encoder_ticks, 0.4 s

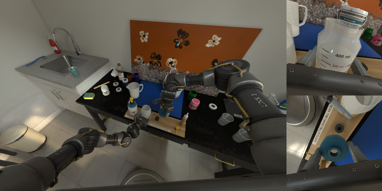R joints 91 21 -117 91 -62 1 -128, 535 -180 138, 0 1 -100, 95 32 0, 70. L joints 42 6 -112 61 49 -21 -118, 594 -58 59, 84 -53 -14, -53 -85 0, 79. Torso joints 812. Base. Head -3 46. Camera 131 -4 749, 69 -4 -72, -5 -100 0
3083,2282,711,3083,1341,2057,587,70,2530,2116,773,2742,2611,1805,707,79,812,0,0,2048,2014,2572

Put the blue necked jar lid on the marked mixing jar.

3143,2146,705,2923,1318,2190,382,67,2530,2116,773,2742,2610,1805,707,75,812,0,0,2048,2014,2572
